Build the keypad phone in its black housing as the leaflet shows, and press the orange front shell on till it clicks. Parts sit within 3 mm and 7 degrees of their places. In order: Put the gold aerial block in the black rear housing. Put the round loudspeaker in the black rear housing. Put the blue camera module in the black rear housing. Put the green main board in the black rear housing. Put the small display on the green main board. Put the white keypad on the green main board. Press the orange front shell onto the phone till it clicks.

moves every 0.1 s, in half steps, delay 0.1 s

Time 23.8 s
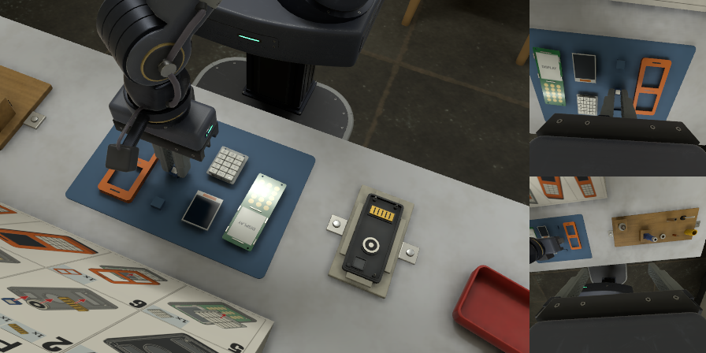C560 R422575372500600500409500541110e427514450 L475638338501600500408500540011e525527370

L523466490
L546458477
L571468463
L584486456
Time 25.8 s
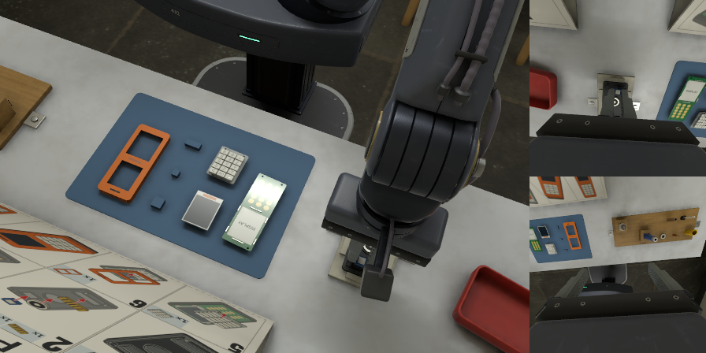C560 R423575372500600500409500541110e427514450 L533636306500600500408500540011e554529365

hold
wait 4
L499502502503502508500
L498506504506504514500
L501508503
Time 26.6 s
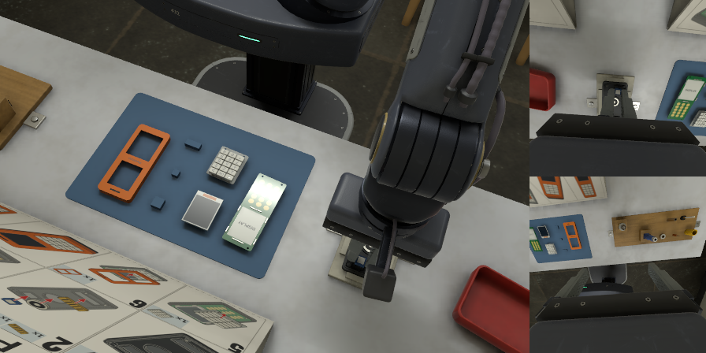C560 R423575372500600500409500541110e427514450 L533636307495600502409495541011e556530364

L501506503
L499502502499500502500
hold
L501500503
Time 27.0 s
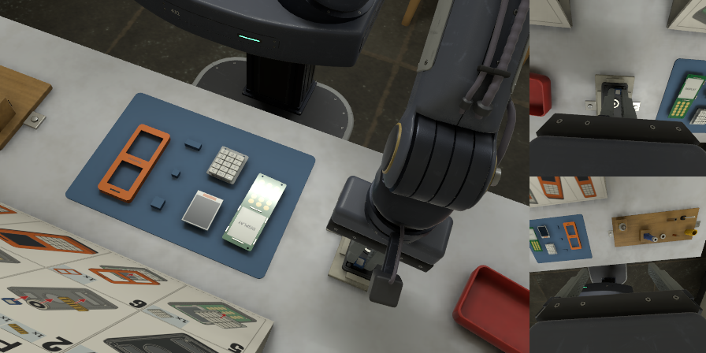C560 R423575372500600500409500541110e427514450 L533637307493600503409493541011e556530364

hold
L499500502
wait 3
L501500503500500500503
hold
hold
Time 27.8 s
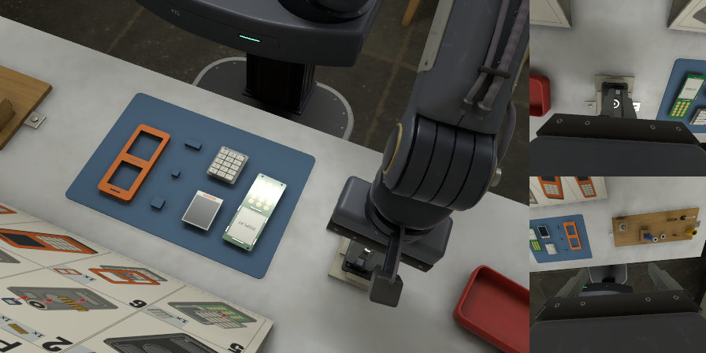C560 R423575372500600500409500541110e427514450 L533638307493600503409493541014e556530364

L499500502
hold
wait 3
L499490502
L495480504500500500533
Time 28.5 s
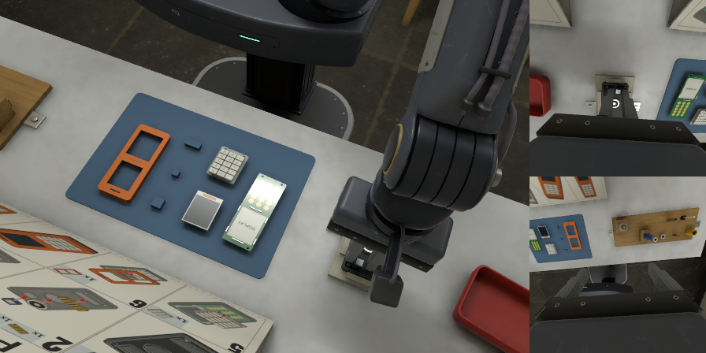C560 R423575372500600500409500541110e427514450 L533637307493600503409493541014e556530364

L477464515499502497500
L452458527497502496500
L425466540497502496500
L414486548498504495500
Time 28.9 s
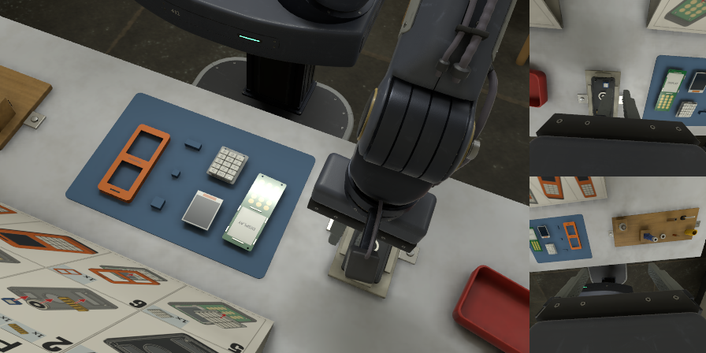C560 R423575372500600500409500541110e427514450 L526631310495600502409495542026e555527367

L406496550497504494500
L409502550497504494500
L424510542
L445518532499502497500
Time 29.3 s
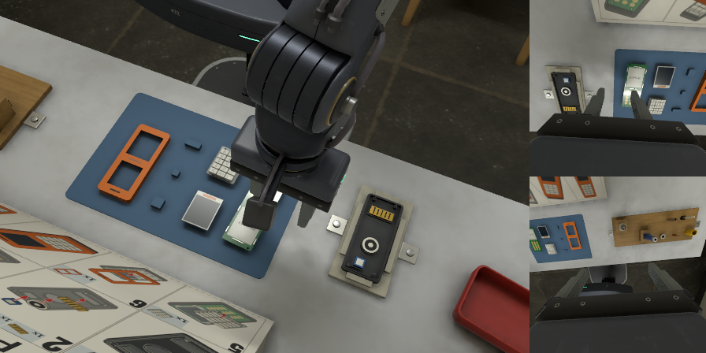C560 R423575372500600500409500541110e427514450 L505631321500600500411500545047e544524370

L473518517
L492512507
L499506502
hold
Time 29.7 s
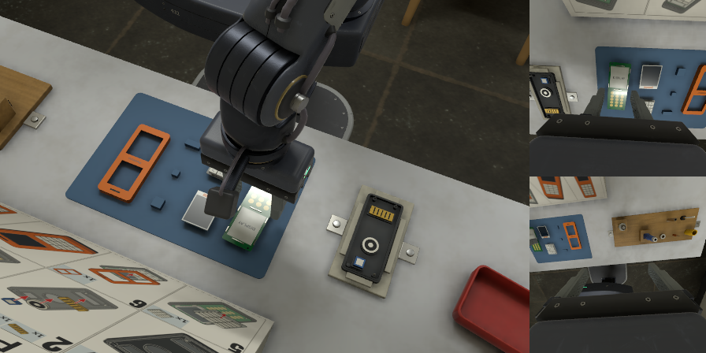C560 R423575372500600500409500541110e427514450 L501634323501600500411501545047e541525369

hold
L502498501
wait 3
L502504501
L500512500
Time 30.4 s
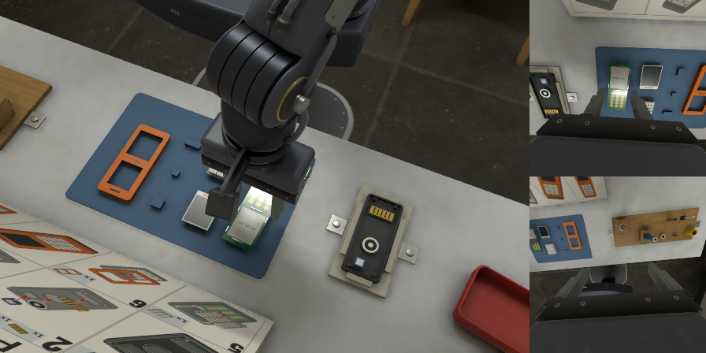C560 R423575372500600500409500541110e427514450 L501634323500600500411500545047e541525369

L500518500
L501520503
L501514503
L502508501
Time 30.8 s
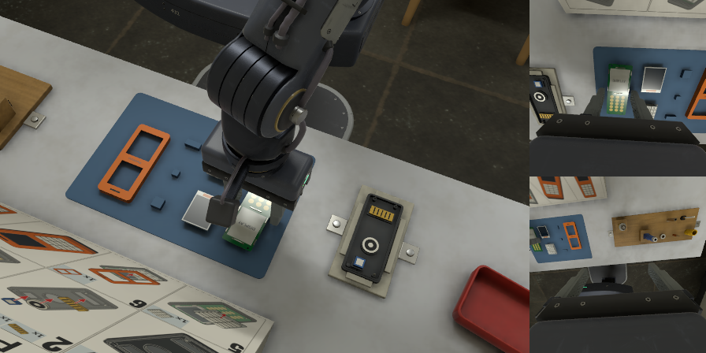C560 R423575372500600500409500541110e427514450 L501638323500600500411500545047e540527367

hold
hold
L499498502500500500489
hold
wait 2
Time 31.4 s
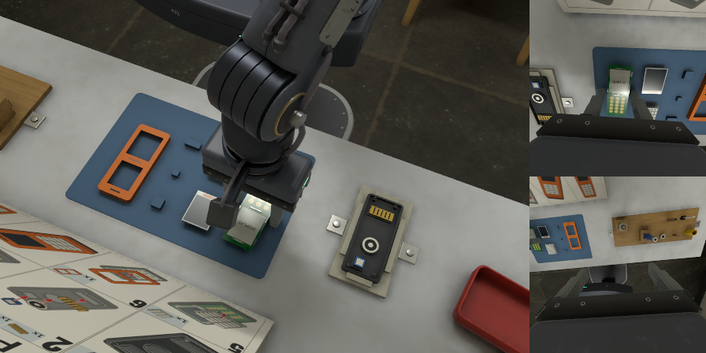C560 R423575372500600500409500541110e427514450 L501639323500600500411500545043e540527366

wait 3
L502500501500500500495
hold
hold
L501492503
L504482502
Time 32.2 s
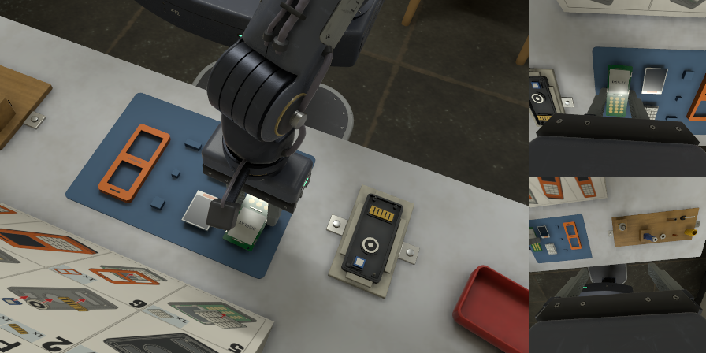C560 R423575372500600500409500541110e427514450 L501639323500600500411500545039e540527366

L515466497
L534454491
L560462484500496500500
L581478479
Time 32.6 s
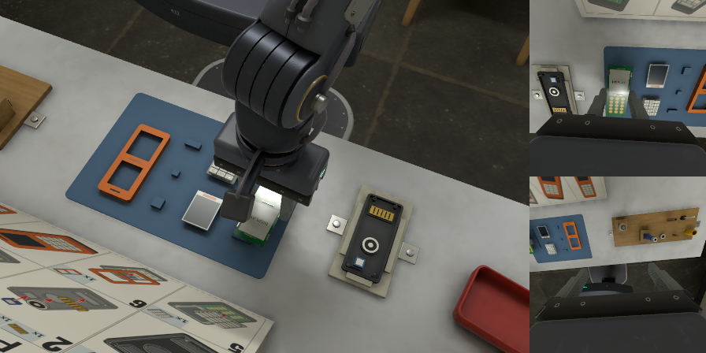C560 R423575372500600500409500541110e427514450 L508631321500600500410500544039e546524371

L590492475500496500500
L593498474500494500500
L590502475
L582506477500496500500
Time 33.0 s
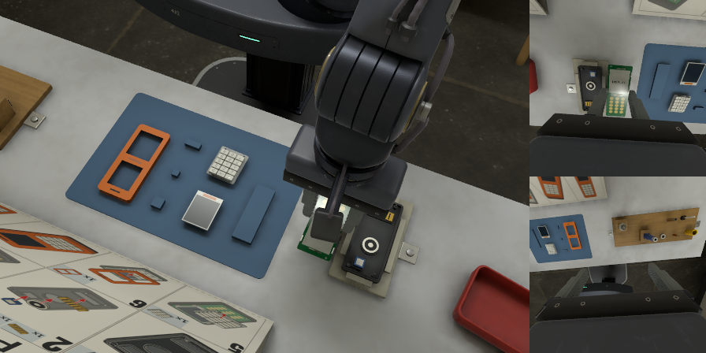C560 R423575372500600500409500541110e427514450 L528630315500600500409500541039e554524372

L560518484
L539524491
L518520496
L506512501
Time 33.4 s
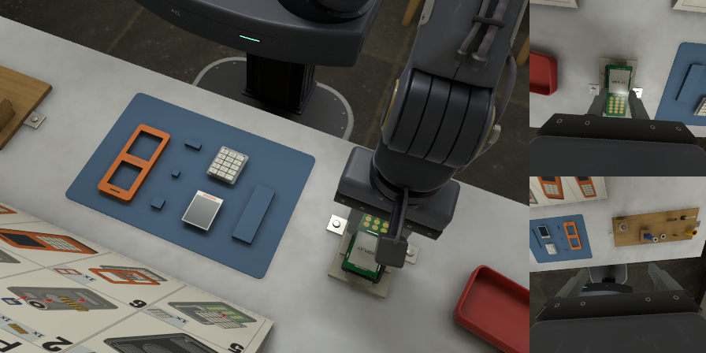C560 R423575372500600500409500541110e427514450 L537634313500600500408500540039e556526370

L501504503
hold
hold
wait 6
L501500507501500503500
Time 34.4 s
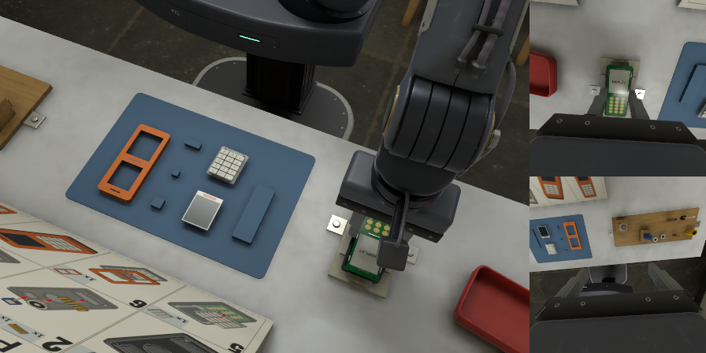C560 R423575372500600500409500541110e427514450 L537635313500600500408500540039e556526369

L503500511503500506500
L503500511
L505500507
L502502505
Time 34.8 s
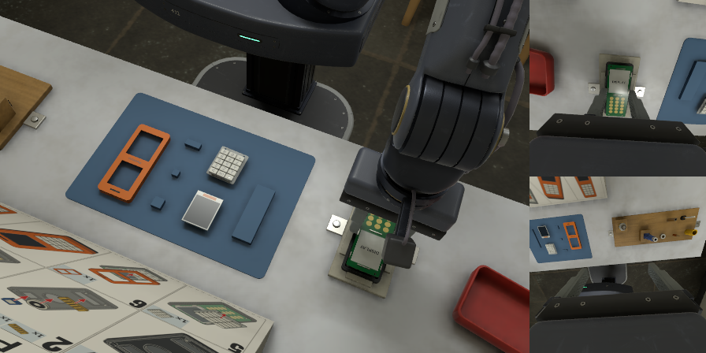C560 R423575372500600500409500541110e427514450 L538636314497600502409497540039e558526370

L501504503
hold
L499502502
L501502503
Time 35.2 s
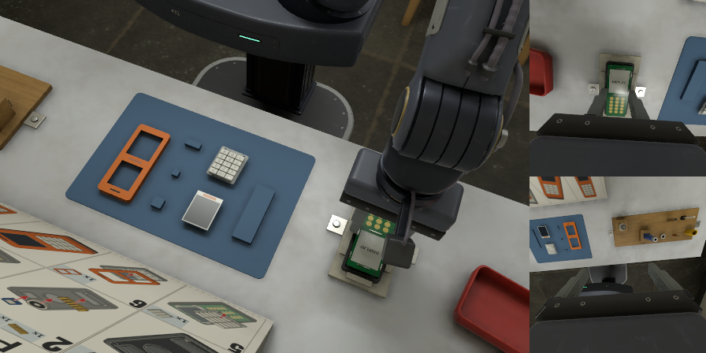C560 R423575372500600500409500541110e427514450 L538636314497600502408497540039e558526369

L501504503
hold
L499502502
hold
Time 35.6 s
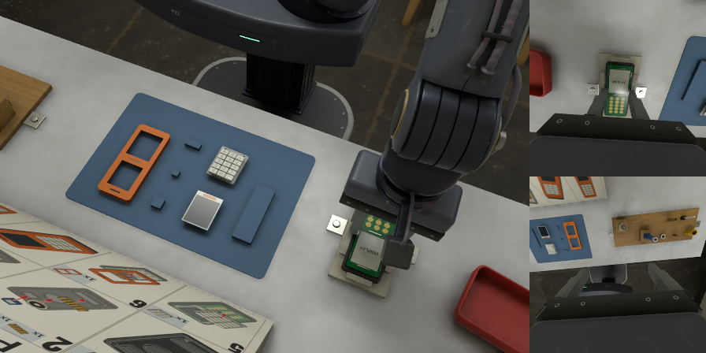C560 R423575372500600500409500541110e427514450 L538637314497600502408497540039e558526369

hold
L499500502500500500510
L501500503500500500505
hold
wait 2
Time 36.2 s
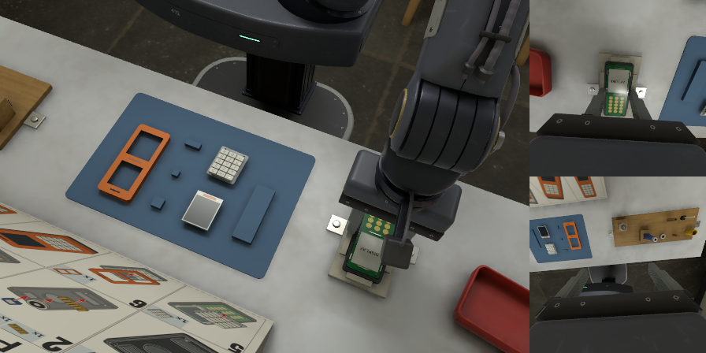C560 R423575372500600500409500541110e427514450 L538637315497600502408497540044e557526369

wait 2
L499492502
L496482503
L478468504
L452460509
L426468513
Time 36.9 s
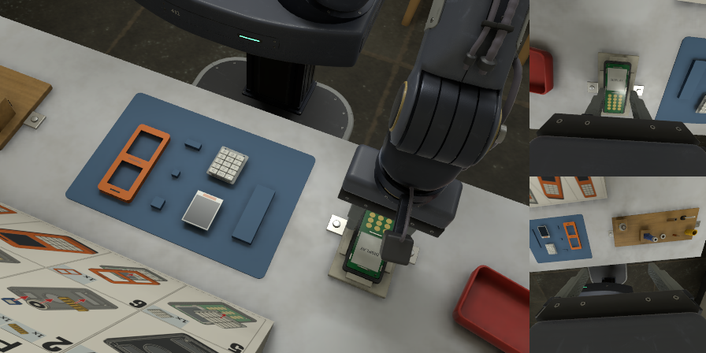C560 R423575372500600500409500541110e427514450 L535633315497600502408497540044e556524372

L409484516499500497500
L400494518
L399498520498500499500
L402498519498500499500
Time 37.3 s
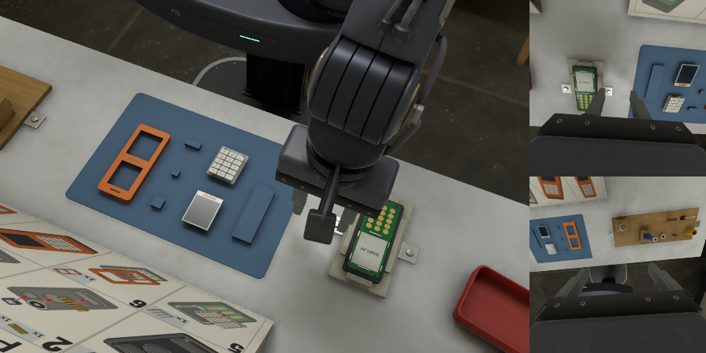C560 R423575372500600500409500541110e427514450 L515630318499600501408498540044e548524370

L403498517498500499500
L405500518498500499500
L408504517
L425510515
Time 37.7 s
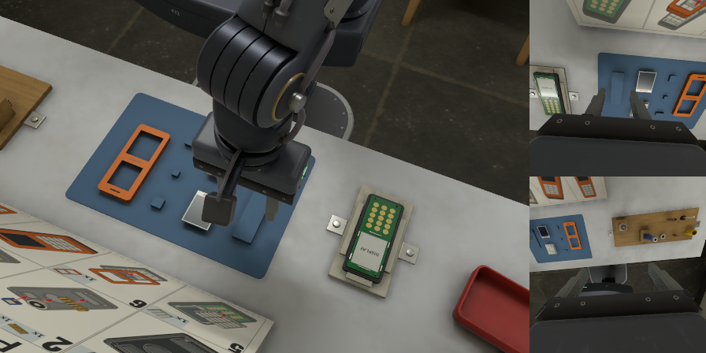C560 R423575372500600500409500541110e427514450 L497630321500600500408500540044e539525369

L447516511
L472516506
L492510503
hold
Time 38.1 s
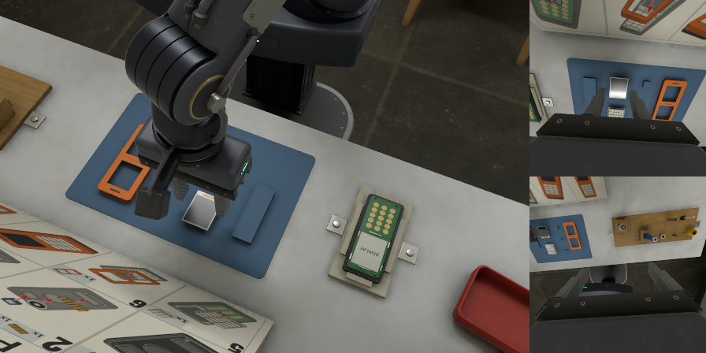C560 R422575372500600500409500541110e427514450 L485633323500600500408500540044e531528366

hold
L502500501
hold
hold
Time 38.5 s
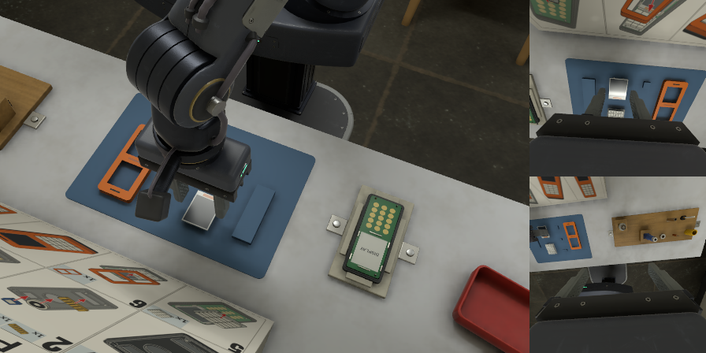C560 R423575372500600500409500541110e427514450 L485634323500600500408500540044e531528366

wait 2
L500504500
L500510500
L502518501
L501520503
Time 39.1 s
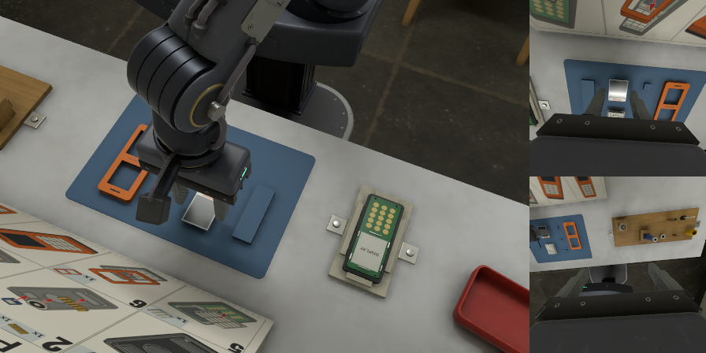C560 R423575372500600500409500541110e427514450 L485635323500600500408500540044e530529366

L501516503
L499508502498500499500
hold
hold
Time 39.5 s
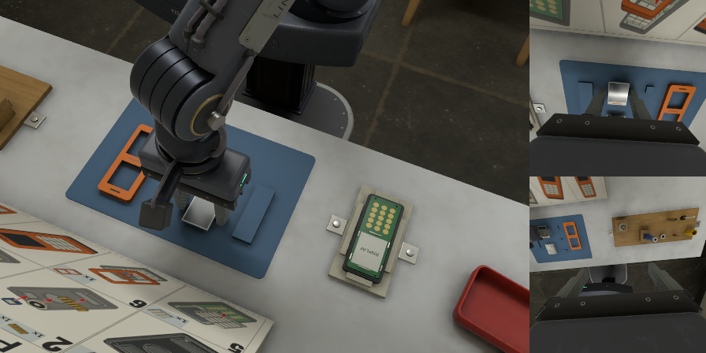C560 R423575372500600500409500541110e427514450 L485638323500600500408500540044e529530365

L502498501
L502498501500500500488
hold
hold
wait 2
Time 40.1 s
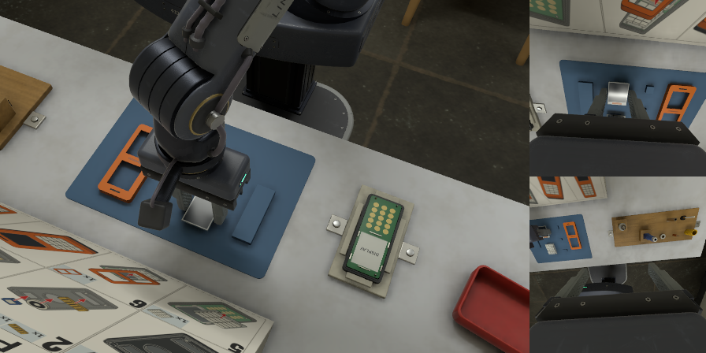C560 R423575372500600500409500541110e427514450 L485638323500600500408500540036e529530365

hold
hold
L502498501500500500495
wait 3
L501490503
L504480502
L520466497
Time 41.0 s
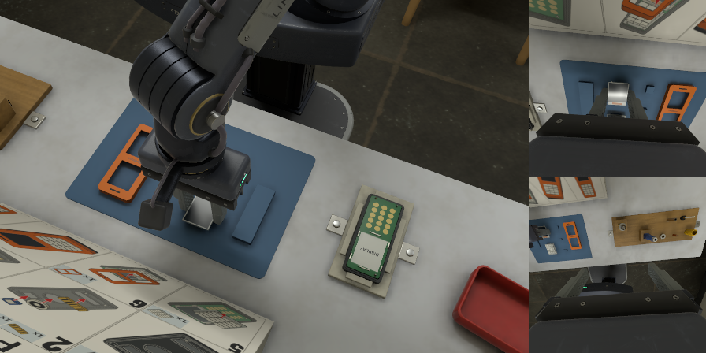C560 R423575372500600500409500541110e427514450 L485637323500600500408500540035e530529365

L544458489
L570466482
L589482476
L599492475
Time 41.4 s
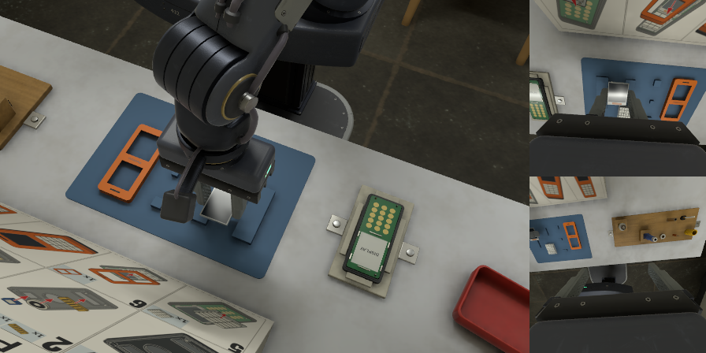C560 R423575372500600500409500541110e427514450 L496630320500600500408500540035e539525368

L599496475
L599498475
L597500474
L597502474
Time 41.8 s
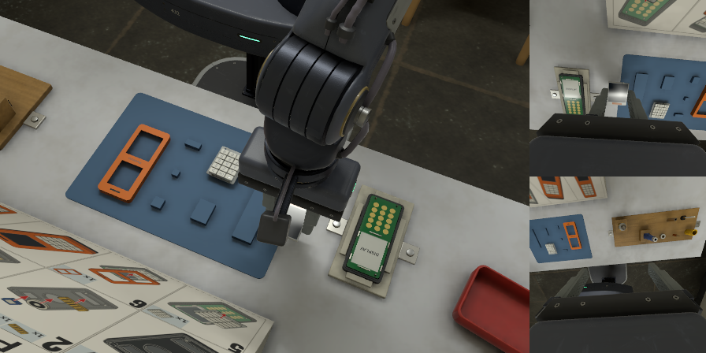C560 R423575372500600500409500541110e427514450 L517630314500600500408500540035e549525370

L591506477
L570514482
L548522489
L523520494
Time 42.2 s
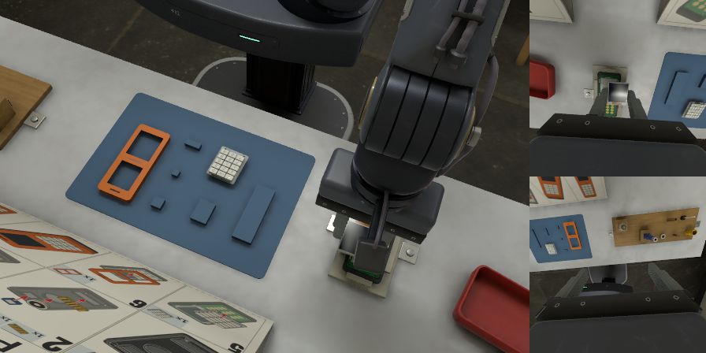C560 R423575372500600500409500541110e427514450 L533632310500600500408500540035e555526368

L507512499
hold
L501500503
hold
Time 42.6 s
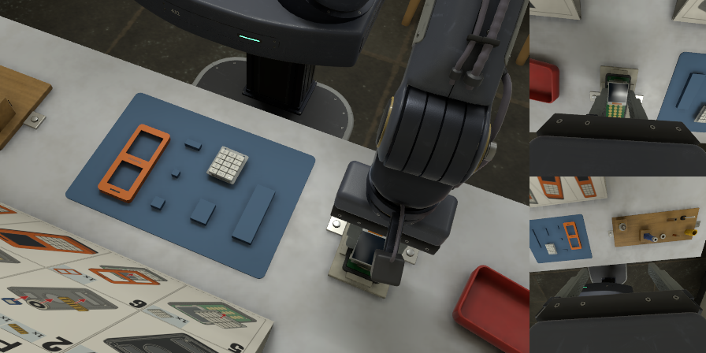C560 R423575372500600500409500541110e427514450 L535635309500600500408500540035e555527368

hold
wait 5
L497504501500500513500
L498506499500500525500
L502506501499500520500
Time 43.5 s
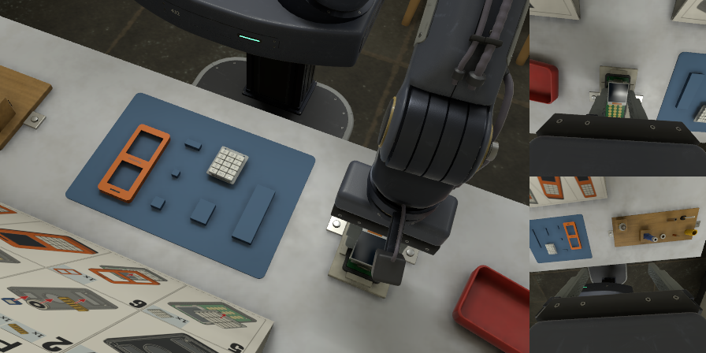C560 R423575372500600500409500541110e427514450 L535635309497600500408497540035e556527367

L500504500
hold
L499500502
L503500504
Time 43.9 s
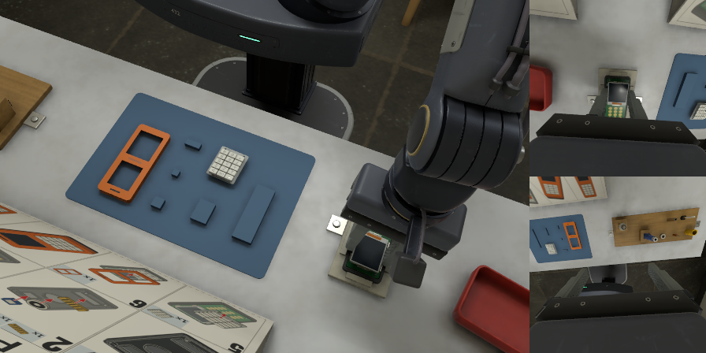C560 R423575372500600500409500541110e427514450 L535636309488599499409490540035e559528367

L504500505
L503500504501500494500
L501500503503500490500
L499502502502500488500
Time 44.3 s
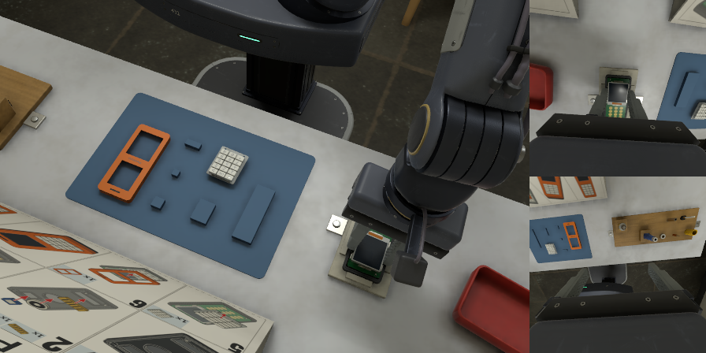C560 R423575372500600500409500541110e427514450 L536637309491600500409492540035e558528367

L502502501501500489500
hold
hold
hold
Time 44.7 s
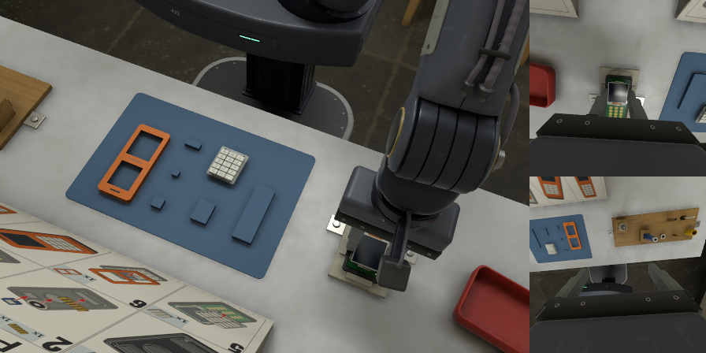C560 R423575372500600500409500541110e427514450 L536637309497600501409497540035e556528366

hold
hold
hold
hold
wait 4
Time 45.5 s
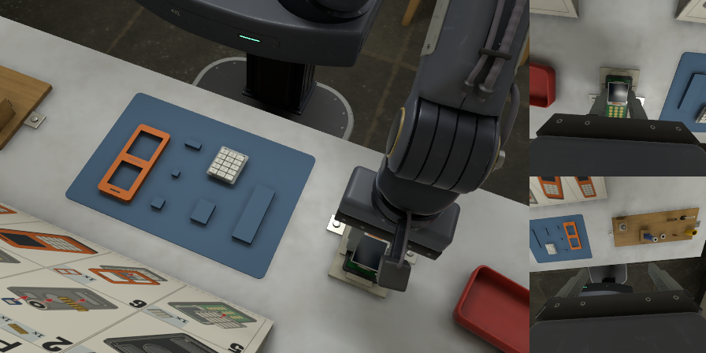C560 R423575372500600500409500541110e427514450 L536637309497600501409497540035e556528366

hold
hold
hold
L499500502500500500510
L499500502500500500505
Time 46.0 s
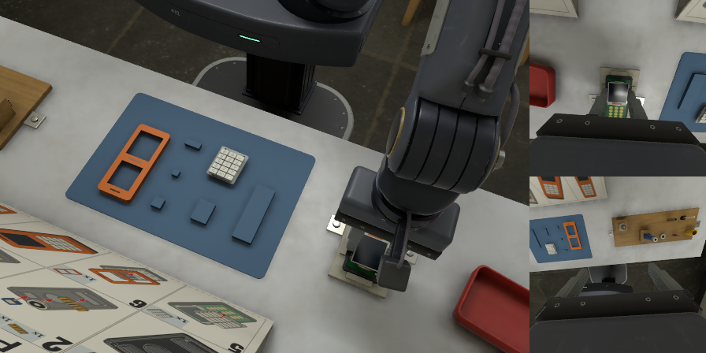C560 R423575372500600500409500541110e427514450 L536637309497600501409497540035e556528366

hold
hold
hold
hold
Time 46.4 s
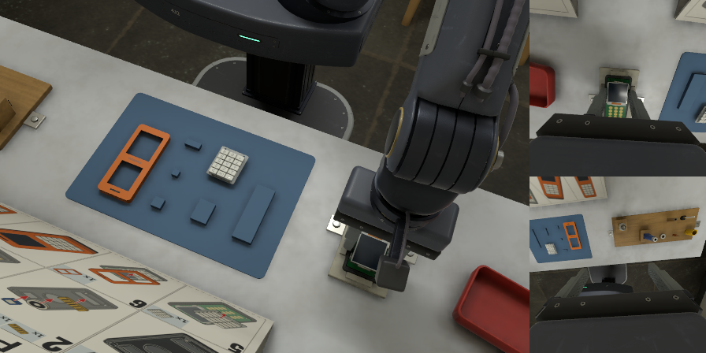C560 R423575372500600500409500541110e427514450 L536637309497600501409497540040e556528366

hold
hold
hold
L499490502
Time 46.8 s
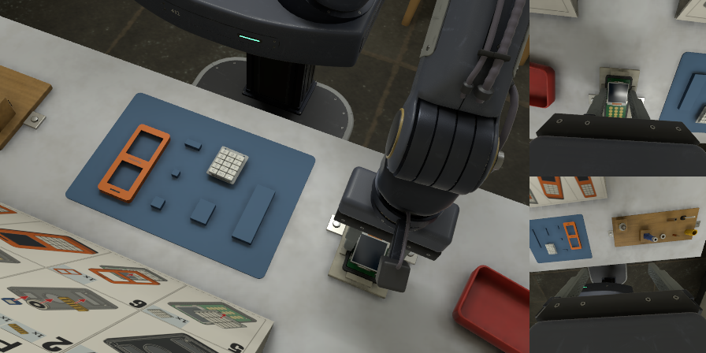C560 R423575372500600500409500541110e427514450 L536637309497600501409496540040e556528366

L497480505
L480468517
L461460532
L440468546499502497500
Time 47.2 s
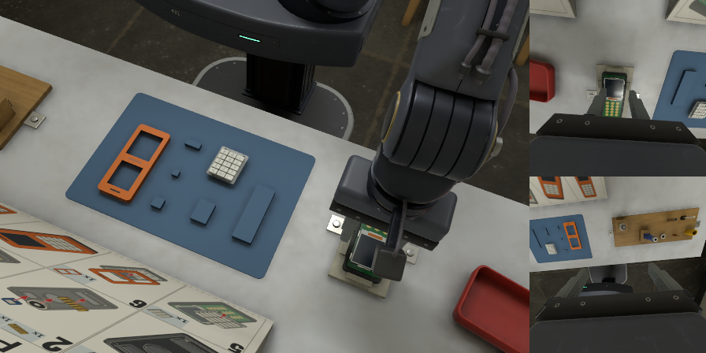C560 R423575372500600500409500541110e427514450 L533633311496600501408496540040e556526368

L426484556
L419496561499502497500
L421498560
L419498560501502498500e477494506
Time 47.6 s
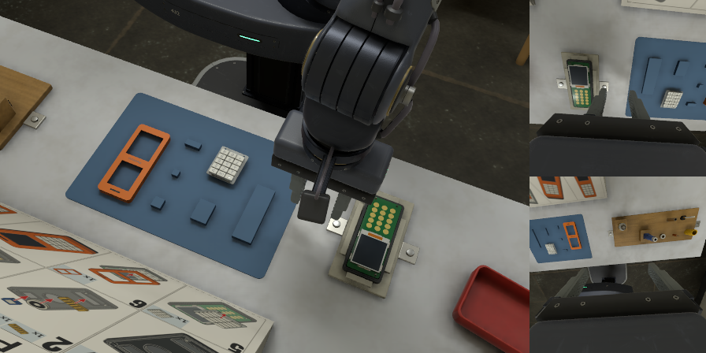C560 R423575372500600500409500541110e427514450 L515630324499600500409499541040e550522375

L419498561501502498500
L421500560
L425504558498502499500
L439508547
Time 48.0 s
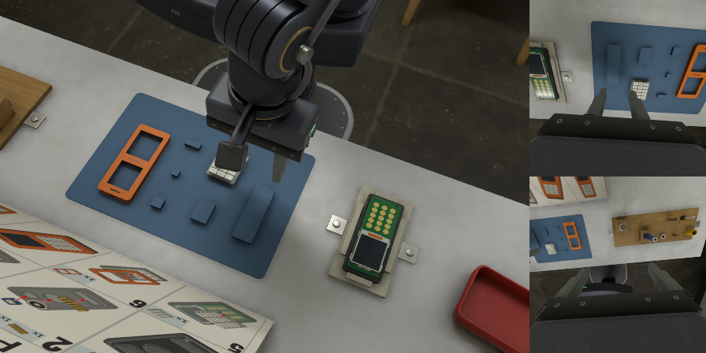C560 R423575372500600500409500541110e427514450 L499630336500600500409500542040e544521376

L455512535
L477514518
L495512506
L502506501
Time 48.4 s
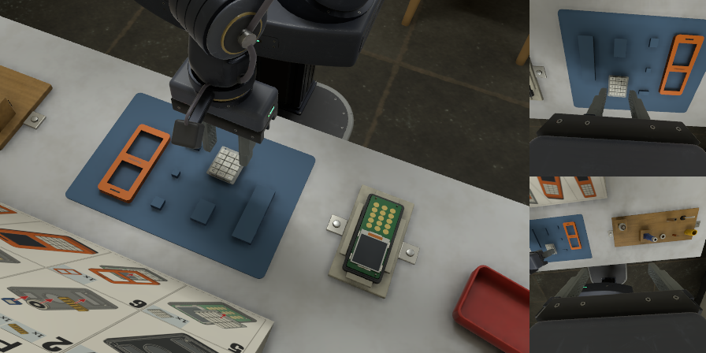C560 R422575372500600500409500541110e427514450 L492633341500600499410500543040e539521375

hold
hold
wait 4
L502504501
L502512501
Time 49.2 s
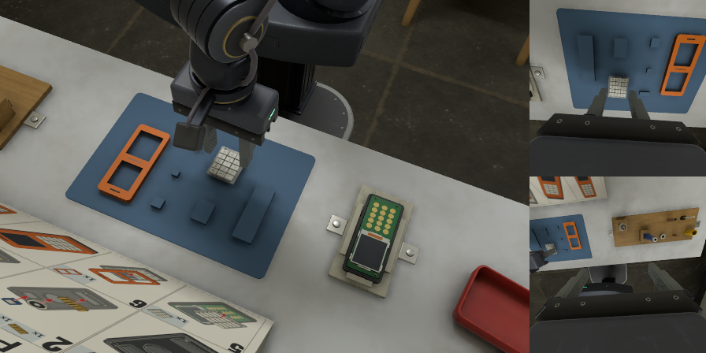C560 R423575372500600500409500541110e427514450 L492633341500600500410500543040e539521375

L500518500
L499522502
L499516502
L501508503
